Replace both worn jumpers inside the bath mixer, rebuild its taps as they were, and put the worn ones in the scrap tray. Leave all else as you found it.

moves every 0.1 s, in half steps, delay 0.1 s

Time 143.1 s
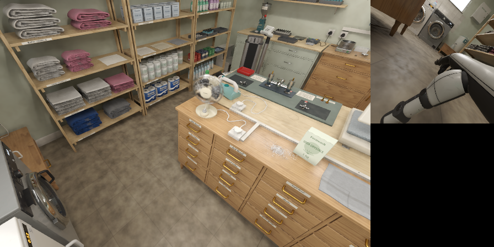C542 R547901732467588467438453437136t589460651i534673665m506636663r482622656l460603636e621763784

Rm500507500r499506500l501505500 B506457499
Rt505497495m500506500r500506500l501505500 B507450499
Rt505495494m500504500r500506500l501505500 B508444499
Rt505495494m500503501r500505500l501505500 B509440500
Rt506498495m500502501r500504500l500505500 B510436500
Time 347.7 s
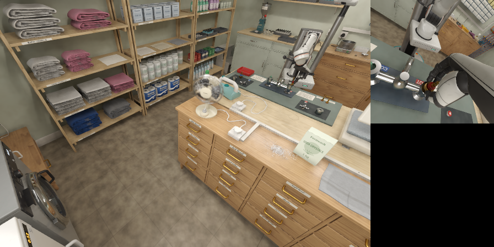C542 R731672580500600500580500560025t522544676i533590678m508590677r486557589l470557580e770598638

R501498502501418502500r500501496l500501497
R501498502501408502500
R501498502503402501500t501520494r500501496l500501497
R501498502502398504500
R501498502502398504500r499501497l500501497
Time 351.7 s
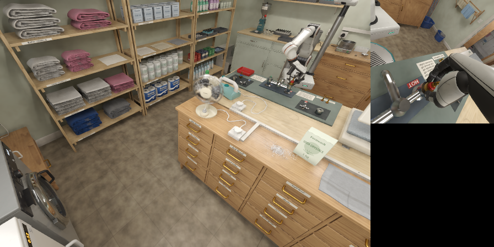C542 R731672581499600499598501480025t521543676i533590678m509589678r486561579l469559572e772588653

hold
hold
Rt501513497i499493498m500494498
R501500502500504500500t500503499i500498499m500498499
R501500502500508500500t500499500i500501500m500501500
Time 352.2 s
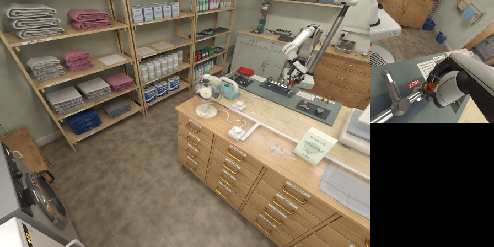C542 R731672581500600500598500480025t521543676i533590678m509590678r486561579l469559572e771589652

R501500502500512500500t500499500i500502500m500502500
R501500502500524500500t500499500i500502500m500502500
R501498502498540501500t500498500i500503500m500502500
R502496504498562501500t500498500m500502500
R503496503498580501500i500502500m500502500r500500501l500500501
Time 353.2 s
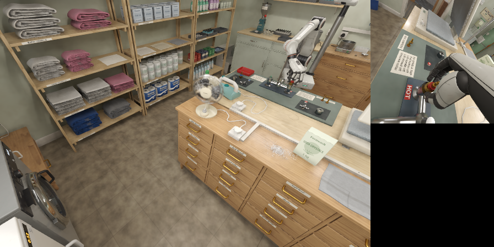C542 R731672581502600502536501407034t521539676i534594678m509594678r486558587l469557578e789576672

R503496503497568503500
R501496502497562503500r500500503
R503496501497554503500r500500503l500500501
R503496501499546503500r500500503
R501496502499542503500r500500503
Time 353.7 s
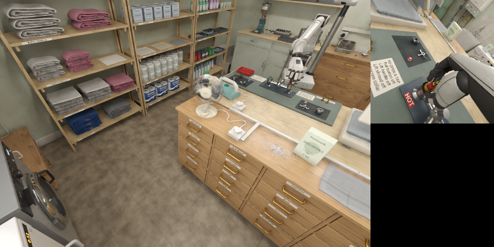C542 R732672581502600500474501404034t521539676i534594678m509594678r486558591l470556584e803573683

R500496500499540503500
R502498499501536502500
R500498500501534502500
R500498500501534502500
R502498499501536502500
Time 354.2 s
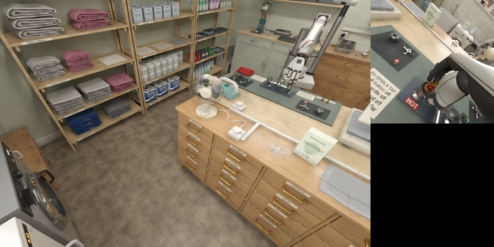C542 R732672581501600500440501420034t521539676i534594678m509594678r486558594l469556584e808573688

R502498499501538502500
R501500502501542502500
R501500502501546502500
R500498500502556499500
R497498499502564499500
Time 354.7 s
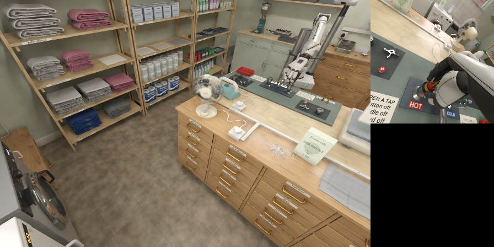C542 R732672581500600499414500449034t521539676i534594678m509594678r486558594l469556584e807573687

R497498499503576501500
R500500500503588501500
R499500498502596499500
R499502498502596499500
R500502500504598498500
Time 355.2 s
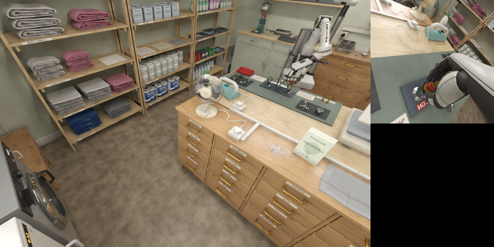C542 R731671580500600498403500522034t521539676i534594678m509594678r486558594l469556584e801575671

R501502502503602497500
R500502500503602497500
R500502500503602497500
R501502502501604497500
R501502502500602496500
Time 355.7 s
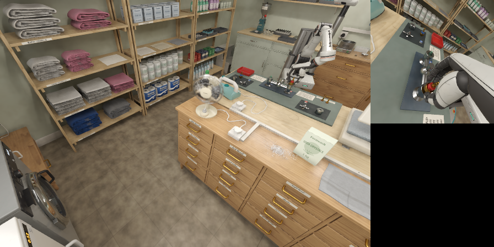C542 R731671580498600499462500593034t521539676i534594678m509594678r486558594l469556584e790586645

R501502502500602496500
R501502502498602496500
R501502502498596496500
R501500502498588496500
R501500502497574497500
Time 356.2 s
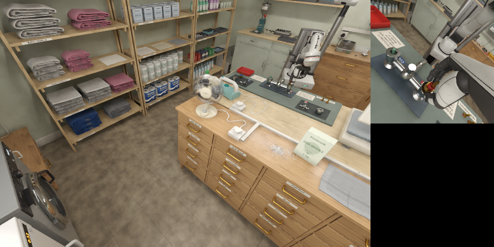C542 R731671580498600501555500584034t521539676i534594678m509594678r486558594l469556584e775598636

R501498502497558497500
R501498502497538497500
R500498500497516497500
hold
R503496501497500499500
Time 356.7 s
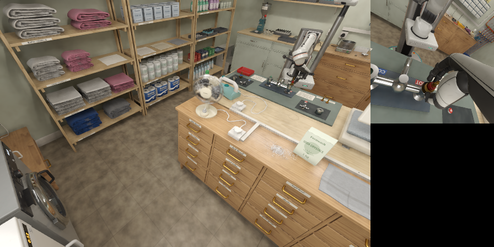C542 R731672580500600501587500550034t521539676i534594678m509594678r486558594l469556584e769598639

hold
R501498502
Rt500504500i500494500m500495500
hold
R502498504498498501500t500504500i500494500m500495500
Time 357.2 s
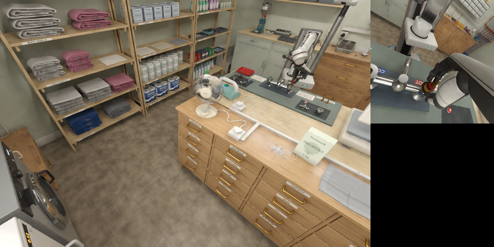C542 R731672580500600500587500550033t521539676i534593678m509594678r486558594l469556584e769598639

Rt500504500i500499499m501500500
R501498502500498500500t501506499i499495499m500497499r500500499
Rt501514496i499492497m500493497r500500496l501501497
R501500502500496500500t502516495i499490497m499491496l501501496
R501498502500492500500t501513496i499491497m499493497r500500496
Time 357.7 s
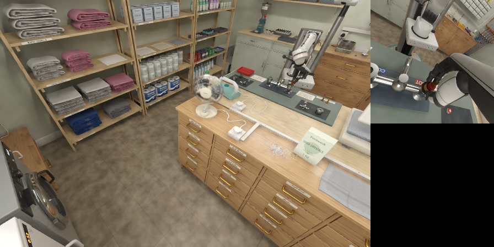C542 R731672580500600500586500551025t521543676i534590678m509590678r486558592l469556584e770598639

R501498502500484500500t501514496i498491498m500492497r500500496l501501496
R501498502500472500500r500500496
R501498502501452502500r500501496l501501497
R501498502501432502500t501516496r500501496l500501497
R501498502501416502500t502519495i499489497m499491497r500501496l500501497
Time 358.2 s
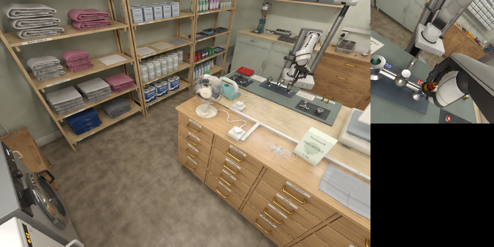C542 R731672580500600500571500570024t521543676i534589678m509589677r486558586l470557578e772598637

R501498502501408502500t502521494i498488497m499490497r499501496l500501497
R501498502501400502500r499501497l500501497
R501498502501398502500m500490496r499501497
R501498502501398502500r500502498
R501498502501398502500
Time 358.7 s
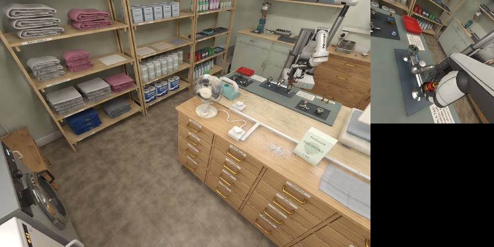C542 R731672580501600499491501600024t521543676i533588678m508588678r486559581l469559573e784591640

R501498502501398502500
R501498502499398503500
R501498502499398503500
R502498504497400503500
R502498504496404502500
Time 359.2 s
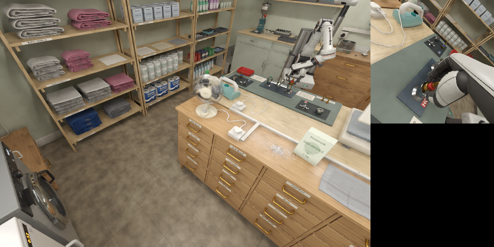C542 R731671580501600501412500548024t521543676i533588678m509588677r486560580l469559573e798578661

R502498504498402501500
R502498504498406501500
R502498504496420500500
R502500504496432500500
R502500504498444501500
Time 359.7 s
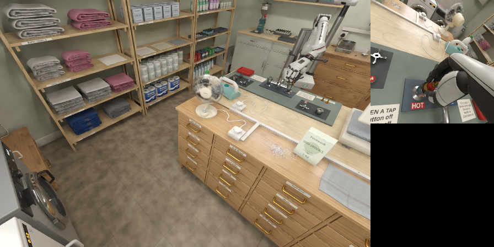C542 R732671581501600501407501462024t522543676i534588679m509588678r486560580l469559573e806573684

R502500504497454499500
R501500502497460499500
R501500502497464499500
R502500504497466499500
R501500502499466498500
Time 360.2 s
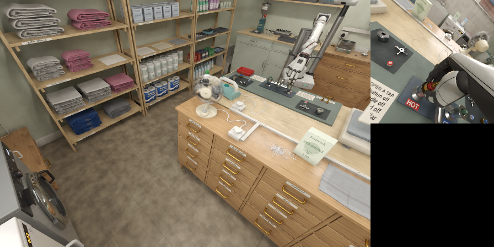C542 R732671581500600501433500426024t522543676i534588679m509589678r486560580l469559573e808573688

R501500502499466498500
R499500503499464498500
R501500502500462500500t501521493
R501500502500458500500
R501500502499452498500
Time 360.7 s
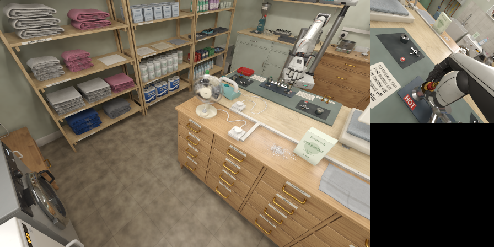C542 R732671581499600501462500407024t522544676i534588679m509589678r486560580l469559573e806573686

R499498503499448498500
R499500503500440500500
R501500502502434499500
R501500502502426499500
R498500501501422497500
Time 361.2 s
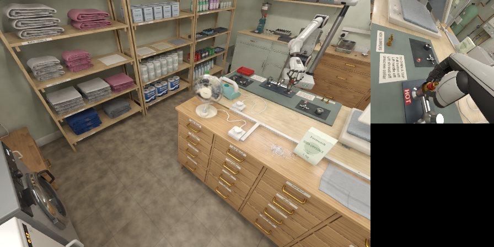C542 R732671581499600500515500401024t521543676i534588679m509589678r486560580l469559573e796574678

R498500501501416497500
R500498500502412499500
R500500500502410499500
R498500501504414498500
R500500500504430498500
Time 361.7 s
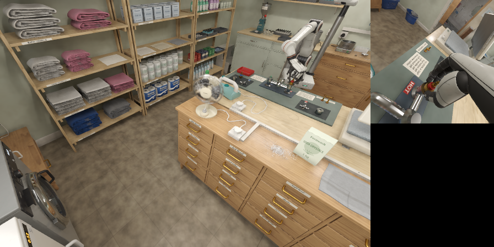C542 R731671581499600499582500443024t521543676i534588679m509589678r486560580l469559573e778582662

R500500500504446500500
R500496500504470500500
R500494500
R501492502
R501492502
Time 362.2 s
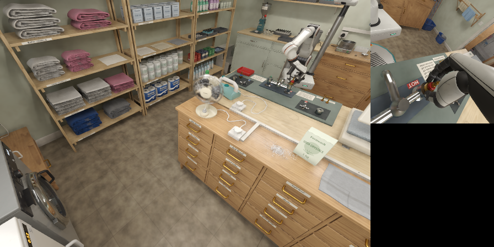C542 R731671581500600500598500480024t521543676i534588679m509589678r486560580l469559573e771589653

R501494502t501515496i499492497m500494498r499501499l500500499
R501496502
hold
hold
R501484502
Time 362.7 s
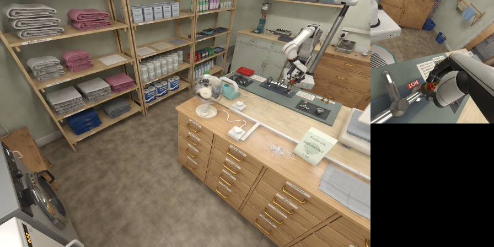C542 R731670581500600500598500480024t521543676i534588678m509589678r485561579l468559572e771589653

R503470501
R506460498498506501500t501516496i498491497m499493497
R511460489498516501500
R523472471500526500500t502518495i498490497m499492497
R538492450500532500500t503521494i498489497m500491497
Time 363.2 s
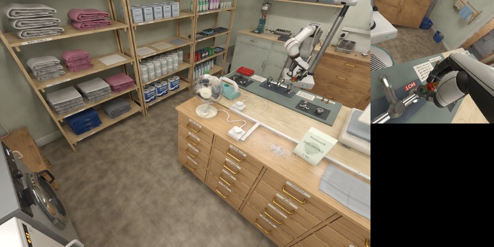C542 R732663579500600500597500474024t521543676i534588678m508589678r485561579l468559572e773587654

R549512435498534501500t503522494
R557522427498536501500
R558530425496536502500m500490496
R559534422496536500500
R558532425496536500500
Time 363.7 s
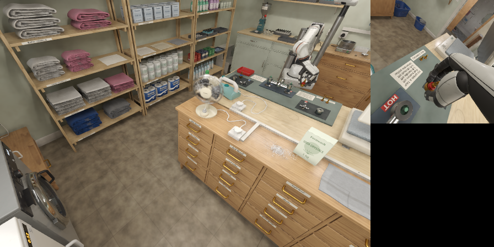C542 R745667561500600502583501445024t521544676i534589678m509589678r485561579l468559572e780585653

R559534422494536500500
R558534425494536502500
R556534426494536502500
R555538428494536500500
R552542431494536500500
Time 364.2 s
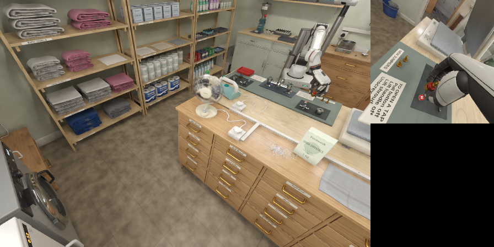C542 R760677540500600502560502420024t521544676i534589678m509589678r485561579l468559572e786585649

R541546447496536502500
R527544465496536502500
R513536484494536502500
R505526496494534502500
R501520502496526502500
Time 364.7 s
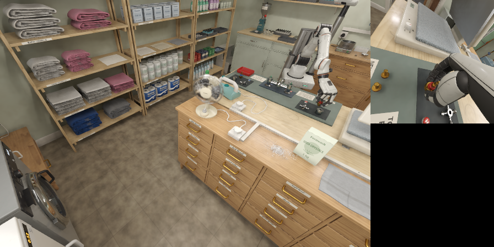C542 R770689527500600502529501404024t521544676i534589678m509589678r485561579l468559572e791586645

R500516504498518501500
hold
R501500502498502501500
hold
R499498503
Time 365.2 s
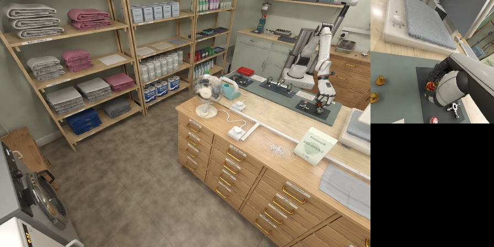C542 R770692527500600500515500401024t521544676i534589678m509589678r485561579l468559572e793584647

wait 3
R499498503
hold
hold
Rt501511497i499494498m500495498
R499496503t501500500i500499500m500499500
Rt500499500i500501500m500501500
R499496503t500499500i500502500m500502500
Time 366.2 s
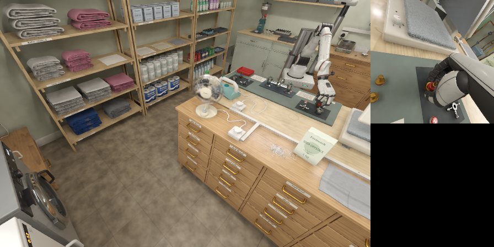C542 R770692527500600500515500401026t522542677i534589679m509590678r485561579l468559572e793584647

Rt500499500i500502500m500503500
R501492502t500498500i500503500m500503500
R501486502t500491500i500509500m500508500r500498505l501498505
R499480503t500487500i500513500m500512500l501498504
R499466503t500484500i500516500m500516500r500497510l501497508
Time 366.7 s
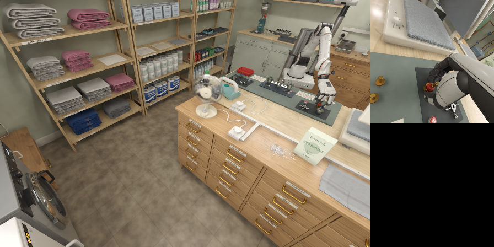C542 R770690527500600500515500401039t522536677i534596679m509596678r485560582l469558574e793584648

R499452503t500488500i500512500m500512500r500499506l501499504
R501442502r500500505
R501442502r500500503l501500502
R501454502r500500503l501500502
R499466503r500500503l500500502
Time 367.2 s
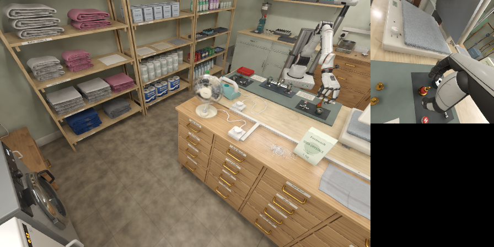C542 R770677527500600500515500401068t521522677i534611679m509611678r486558590l469556580e794582651

R499484503r500500502l500500502
Rr500499502l500500503
R501498502l501500502
Rl501500502
hold
hold
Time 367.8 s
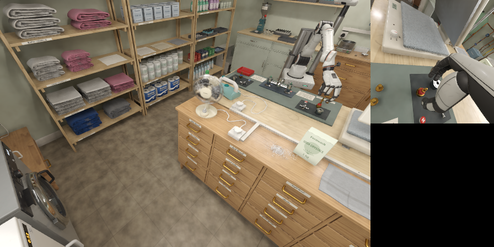C542 R770674527500600500515500401068t521522677i534611679m509611678r486557594l470556585e794582652

Rt500499500i499502500m500499499
Rt500491501i497511501m499486493
Rt500478501i494525501m498464471
Rt500473500i491527499m499455444
Rt500474498i492522497m501470445
Rt500482497i493514496m502487463
Ri497508498
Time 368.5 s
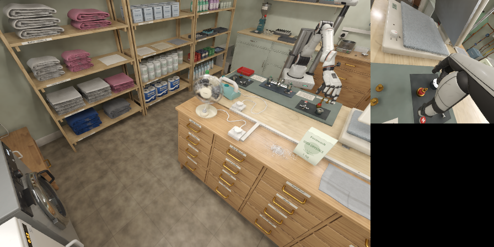C542 R770674527500600500515500401087t521494677i525641678m508564625r486557594l470556585e794582652

Rm500498491
Rm500500494
Rt500505501i500498500
R498498505500504500500t500512502i500494502
R494496511500510500500t500517502i500489502
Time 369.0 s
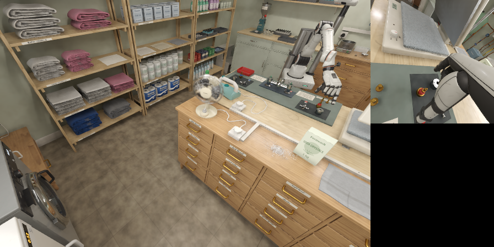C542 R770674527500600500515500401098t521485675i522648676m509561606r486557594l470556585e794582652

R490494517500516500500t500514500i500485501
R485494521501522502500t500510500i500487500
R483494526501524502500t500510499i500490499
R480492532498526501500t500513500i500489500
R475490538498526501500t500513500i500487500
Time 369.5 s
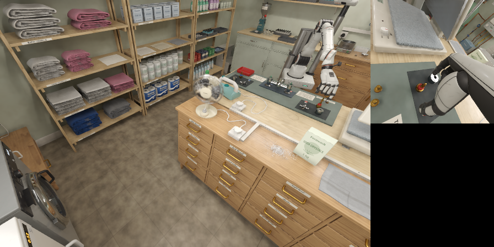C542 R767674531500600501499501400068t522506677i522629678m509562606r486557594l470556585e796579657

R470490542501526502500t500511498i499487500
R467490546503526501500t500509493i500488493
R465490551502526499500t500510486i500488485
R463490554501524502500t500507486i502488480
R463490552501524502500t500503493i502490486
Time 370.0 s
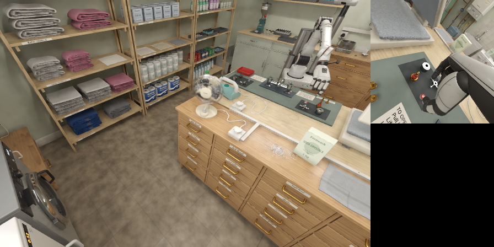C542 R758671542501600500473500404038t522525670i522607671m509562606r486557594l470556585e799576668

R465488551503526501500t502505491i502490493
R465488551503526501500t502510493i501490499
R465490551503526501500t502512494i501494500
R465490551503524501500i501495500
R465490551501524502500t501505499i501497499
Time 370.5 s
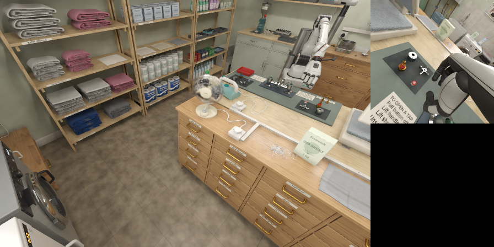C542 R749669556501600500451500413018t524537655i524592657m509561606r486557594l470556585e803574677

R465490551501526502500
R465492551503526501500i500498500
R464492549503526501500t500502500
R467498546503526501500t500502500
R470504542503526501500i500497499m500500499l501500499
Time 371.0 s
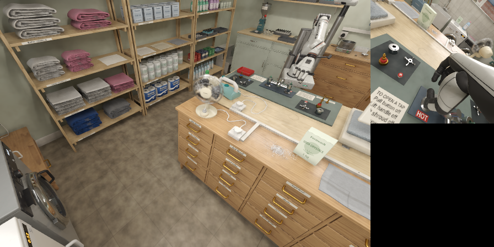C542 R739667569500600499431500428011t525543654i525589657m509561606r486557594l470556585e806573685

R474512536503524501500t500499500i499500500m500501500l500499500
R477516533503524501500t500501500
R481516527503526501500i500501500
R485514521503526501500l501500500
R489512515503522501500
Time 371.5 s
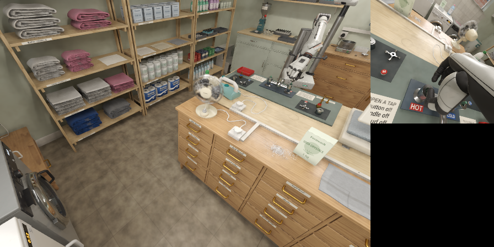C542 R732670579500600499416500446010t525544654i525589657m509562605r486557594l469555585e807573687

R492510512501514502500
R497504508501508502500
hold
R500498500502500499500
hold
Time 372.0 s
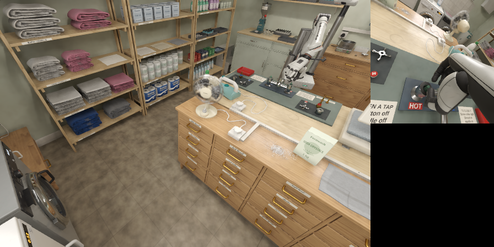C542 R731672582500600500410500457009t525545654i525589657m509562605r486557594l470555585e807573686

hold
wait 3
R502502499
hold
hold
hold
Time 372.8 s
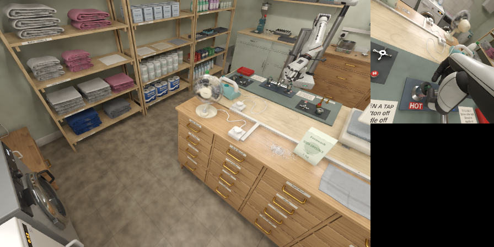C542 R731672581500600501410500457009t525545654i525589657m509562605r486557594l470555585e806573685

R501510502t499503500i500496500
R500524500t499504500i500495500
R498530501t500504500
R498524501t500503500i500495500
R501514502t500502500i500495500
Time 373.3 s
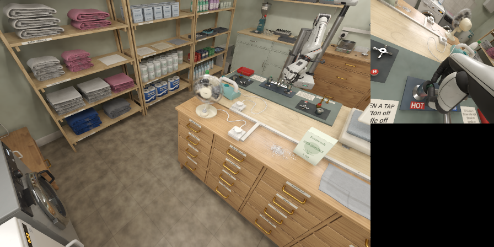C542 R731677581500600501410501457004t524548654i525585657m509562605r486557594l470555585e805573684

Rt500503500i501495500
Rt500503500i501494500
Rt500504500i501494500
Rt500500499i500498499
Rt501503498i501496497m500500497r500500498l500501498
